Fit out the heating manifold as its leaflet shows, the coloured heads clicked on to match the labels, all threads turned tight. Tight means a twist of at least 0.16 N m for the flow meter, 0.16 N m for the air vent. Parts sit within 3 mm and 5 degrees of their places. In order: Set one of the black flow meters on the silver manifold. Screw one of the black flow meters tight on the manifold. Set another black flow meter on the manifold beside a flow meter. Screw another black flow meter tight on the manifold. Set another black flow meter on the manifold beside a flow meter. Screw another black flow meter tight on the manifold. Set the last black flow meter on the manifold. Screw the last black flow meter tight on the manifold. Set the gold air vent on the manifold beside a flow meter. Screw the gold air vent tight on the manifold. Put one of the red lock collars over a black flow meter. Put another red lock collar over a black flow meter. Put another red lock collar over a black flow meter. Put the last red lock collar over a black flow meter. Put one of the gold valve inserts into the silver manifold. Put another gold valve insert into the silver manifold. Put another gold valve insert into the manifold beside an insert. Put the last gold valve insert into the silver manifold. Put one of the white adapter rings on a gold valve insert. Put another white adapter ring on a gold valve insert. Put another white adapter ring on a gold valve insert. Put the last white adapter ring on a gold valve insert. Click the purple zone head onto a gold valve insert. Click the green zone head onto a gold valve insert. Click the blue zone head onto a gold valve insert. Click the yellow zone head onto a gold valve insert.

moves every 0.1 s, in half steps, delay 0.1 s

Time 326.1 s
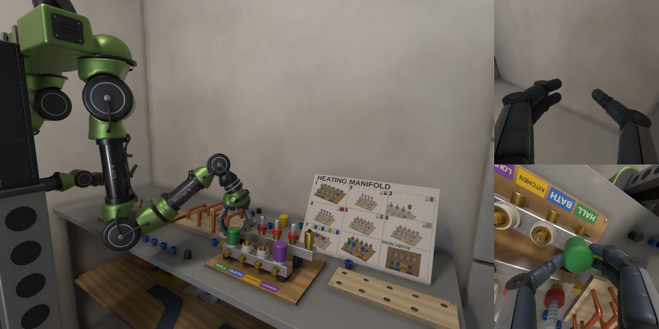C511 R489598456491600501401491505033t500475644i512526646m488525646e407586432 L360554559551453573527588538044t500531645i512470647m488470647e278559441

Rt500498500i500502500m500502500
Rt500497500i500503500m500503500
R500498500i500503500m500503500
R500480500t500498500i500503500
R499458502t500498501m500503500
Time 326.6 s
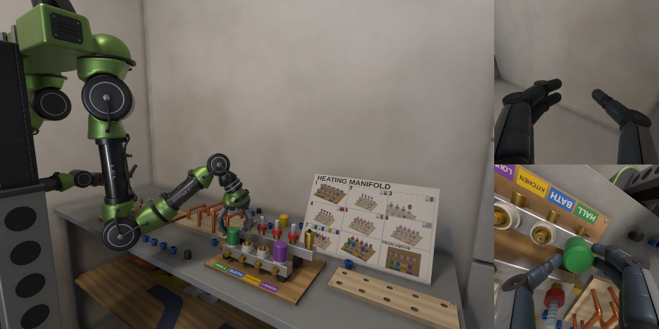C511 R489598456491600501401491505042t500471644i512530647m488529647e407585432 L360555559550453573527588538044t500531645i512470647m488470647e278559441

R498430510506506502500t500498501
R500410523516514504500t500497501i500501500
R501404549534532506500i500501500
R504410576552546509500m500501500
R502426597565560514500t500499500
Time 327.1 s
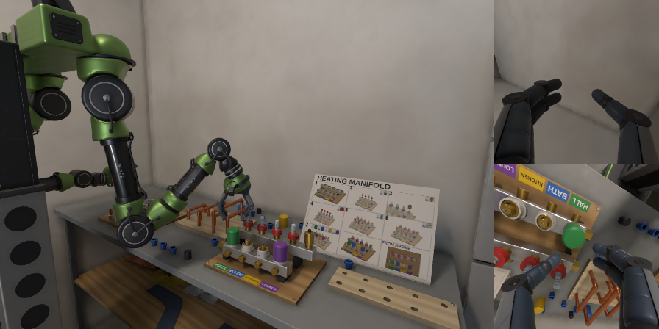C511 R489584460490599512402489514047t500468645i512532647m488532647e416585435 L360555559550453573527588538044t500531645i512470647m488470647e278559441

R503444608570566518500
R502460610572572525500
R503470608571574528500
R503480606567574533500
R502486603564576539500
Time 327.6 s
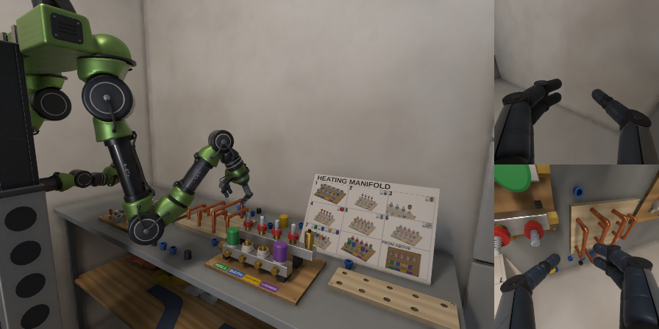C511 R490574482495581558419463545048t500467645i512532647m488532647e423584438 L360555559550453573527588538044t500531645i512470647m488470647e278559441

R501492601561576544500
R502496599557578549500
R500500596551578551500
R500502596546578553500
R499504596541580556500
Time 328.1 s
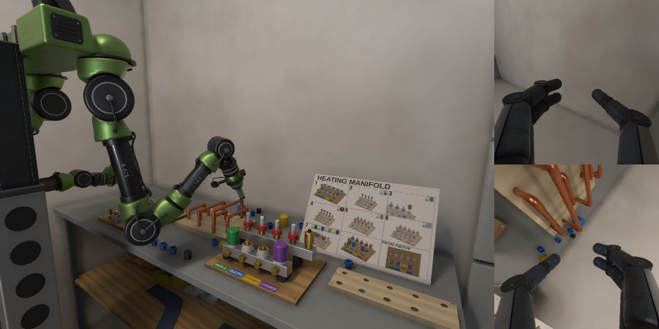C511 R491572503512554583463425554048t500467645i512532647m488532647e419584438 L360555559550453573527588538044t500531645i512470647m488470647e278559441

R499506596538580559500
R499508596533582559500
R499510594531582561500
R499512594526582563500
R499514594523582564500
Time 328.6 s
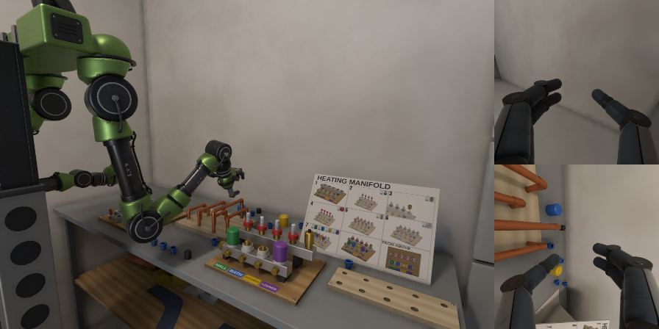C511 R491573520536544582516410541048t500467645i512532647m488532647e419584441 L360555559550453573527588538044t500531645i512470647m488470647e278559441

R499516594519582565500
R499518594516582566500
R499520594511580568500
R501524594507580569500
R501528594502580569500
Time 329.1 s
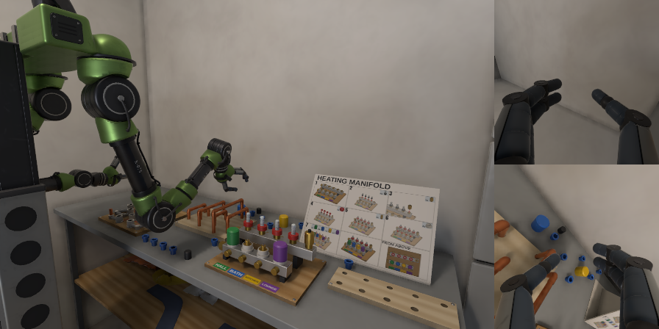C511 R492577540556557560570429502048t500467645i512532647m488532647e425581452 L360555559550453573527588538044t500531645i512470647m488470647e278559441

R501532594498580570500
R501538594495578571500
R503544595491578571500
R504554591486578572500
R504564587484576571500
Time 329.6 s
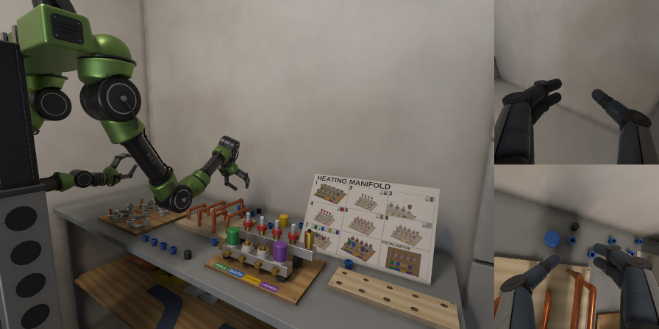C511 R493585558547583529585466460048t500467645i512532647m488532647e435572470 L360555559550453573527588538044t500531645i512470647m488470647e278559441

R506578577481574570500
R506590564479570567500
R507588545478560558500
R505578527483548547500
R502552511490532528500
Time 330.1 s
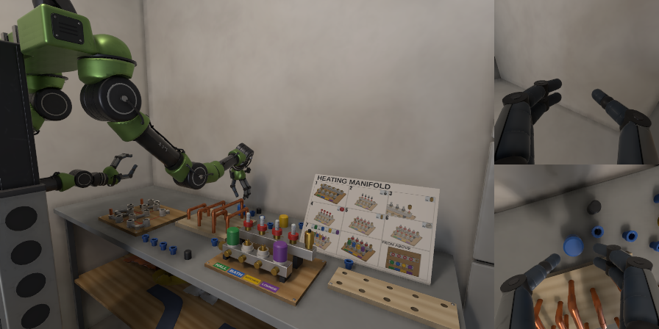C511 R493601571512599501567492427048t500467645i512532647m488532647e447555487 L360555559550453573527588538044t500531645i512470647m488470647e278559441

hold
hold
hold
R501500498
R501500498500500500500
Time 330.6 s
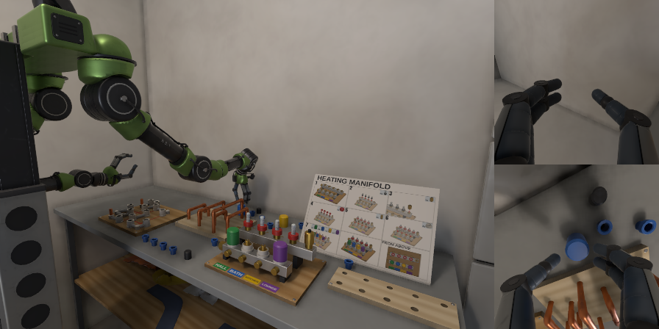C511 R493606572503600496560495420048t500467645i512532647m488532647e450550491 L360555559550453573527588538044t500531645i512470647m488470647e278559441

hold
hold
R500520496
R498538495t500504500i500496500m500495500
R498550495t500510500i500495500
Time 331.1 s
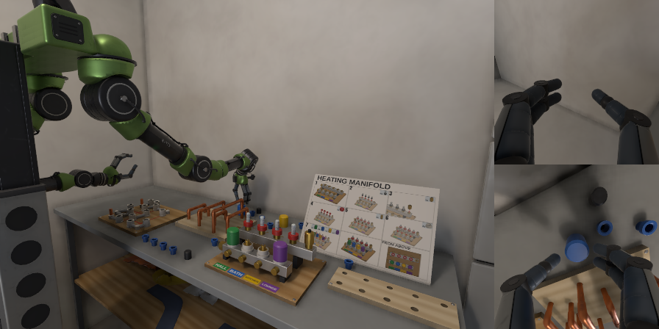C511 R494607572503600496560495420048t500467645i512532647m488532647e450549491 L360555559550453573527588538044t500531645i512470647m488470647e278559441

R500544496t500504500i500495500m500495500
R499530497t500504500i500495500m500495500
R499516497t500501500i500499500m500499500
R499506497500500500500t500514496i500491497m500490497
Rt500526490i500481494m500481494
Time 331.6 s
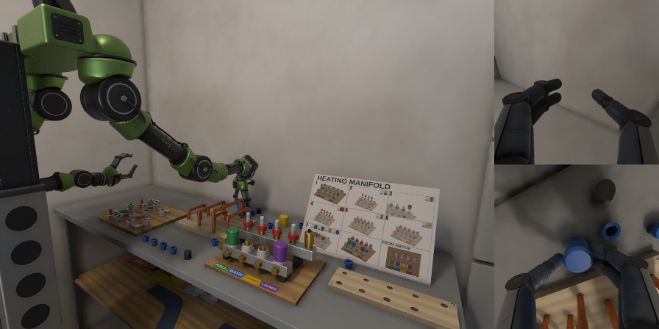C511 R494615572503600496560495420038t500473645i512527647m488528647e451549491 L360555559550453573527588538044t500531645i512470647m488470647e278559441

Rt500533484i500474490m500474490
Rt500531485i500475491
R501496498t500531486i500474491m500473491
R506480502t500530486
R513456505500502500500
R525422503500508500500
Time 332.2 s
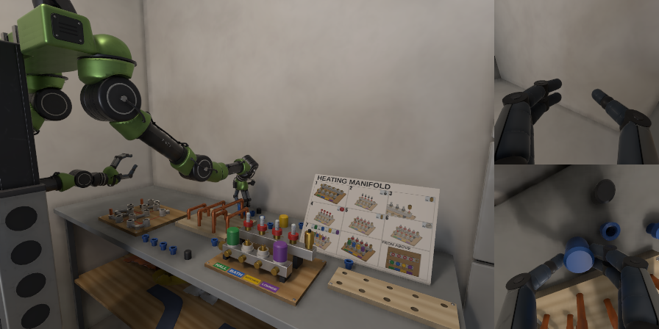C511 R494614572503600496560495420033t500476644i512526646m488527646e451549491 L360555559550453573527588538044t500531645i512470647m488470647e278559441

R535398492500514500500
R543382469500522500500
R546378447500526500500
R543384420500530500500
R537394401500534500500
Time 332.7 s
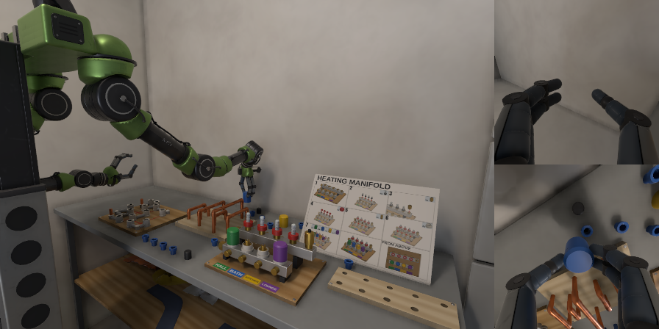C511 R501594568503600496550495414033t500476644i512526646m488527646e454548490 L360555559550453573527588538044t500531645i512470647m488470647e278559441

R532406386499536502500
R527416376497538501500
R522428367497538501500
R519436362498540499500
R514446358498540499500
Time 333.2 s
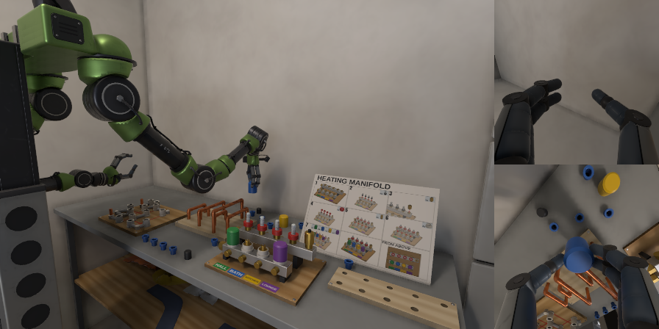C511 R508577546501600496528495404033t500476644i512526646m488527646e455556479 L360555559551453573527588538044t500531645i512470647m488470647e278559441

R513452356500542500500
R510458352499542502500
R508464352499542502500
R505472350500544500500
R503478349500544500500
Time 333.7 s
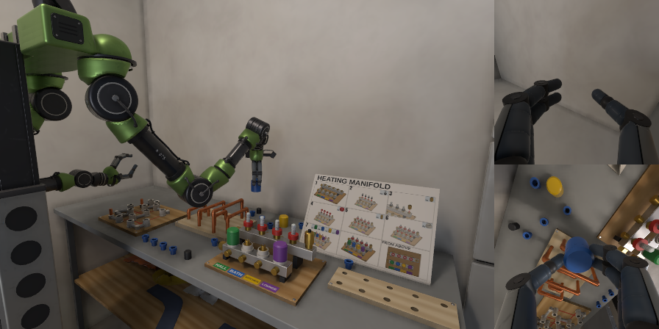C511 R510569521500600496503496400033t500476644i512526646m488527646e454565466 L360555559551453573527588538044t500531645i512470647m488470647e278559441

R499486348501544498500
R495492347501544498500
R493500346501542498500
R491508347501542498500
R487518350501540498500
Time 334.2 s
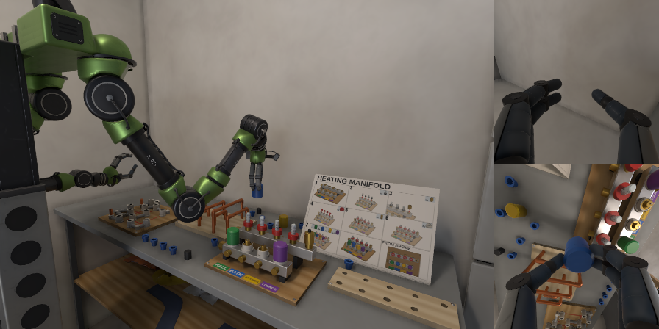C511 R511567489500600497472498404033t500476644i512526646m488527646e451572451 L360555559551453573527588538044t500531645i512470647m488470647e278559441

R482528353500538500500
R476540357497534501500
R471554365497532503500
R466568379496530505500
R462580394496526505500
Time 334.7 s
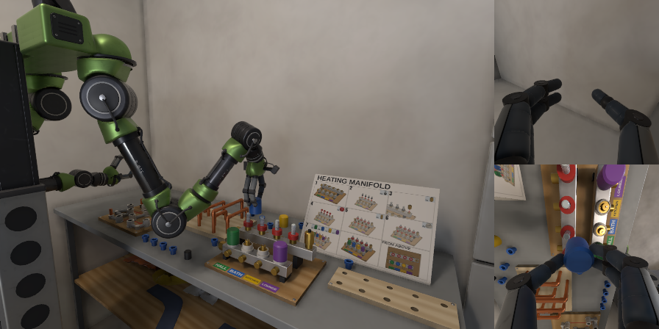C511 R507574461499600498450498414033t500476644i512526646m488527646e441579438 L360554559551453573527588538044t500531645i512470647m488470647e278559441

R462580420497522503500
R467570445497516503500
R476548468497512501500
hold
Rt500529487m500473489
